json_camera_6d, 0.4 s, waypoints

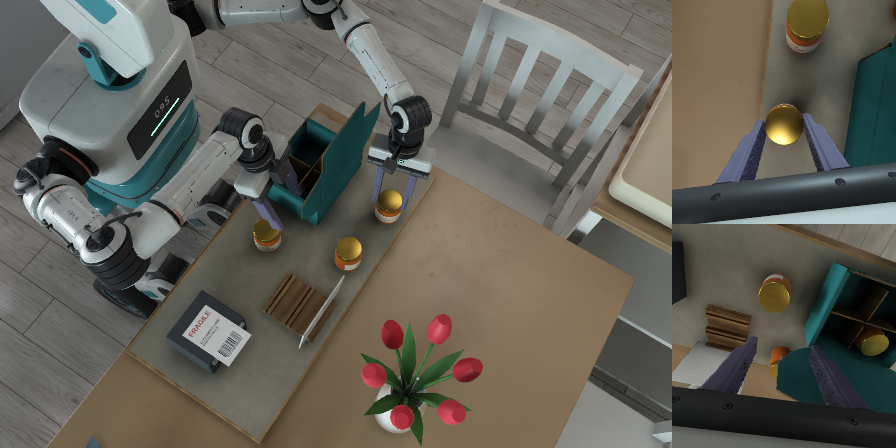R -102 -35 1395, 24 50 83, 41 -83 38, 76. L 120 -56 1510, -9 58 81, -95 -29 10, 53. Base. Camera 1428, 3 -42 -91
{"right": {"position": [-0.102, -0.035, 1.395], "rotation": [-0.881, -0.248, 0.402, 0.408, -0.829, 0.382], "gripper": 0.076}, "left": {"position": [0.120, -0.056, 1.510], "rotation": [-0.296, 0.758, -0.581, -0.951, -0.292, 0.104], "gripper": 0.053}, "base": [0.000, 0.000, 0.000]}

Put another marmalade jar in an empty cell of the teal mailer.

{"right": {"position": [-0.084, 0.039, 1.352], "rotation": [-0.864, -0.318, 0.391, 0.466, -0.799, 0.380], "gripper": 0.076}, "left": {"position": [0.120, -0.057, 1.509], "rotation": [-0.296, 0.758, -0.581, -0.951, -0.291, 0.105], "gripper": 0.042}, "base": [0.000, 0.000, 0.000]}
